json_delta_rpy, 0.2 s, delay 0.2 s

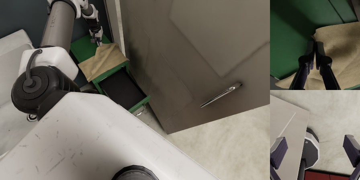R 564 -247 763, 0 0 -100, 0 -100 0, 96. L 491 641 664, -4 3 -100, 49 -87 -5, 2. Camera 103 37 1421, 30 23 -93, 60 -80 0

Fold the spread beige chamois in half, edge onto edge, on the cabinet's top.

{"left": {"position": {"x": 2.1, "y": -29.7, "z": 22.4}, "rotation": {"roll": -0.7, "pitch": 1.9, "yaw": -6.6}, "grip": 0.00}}
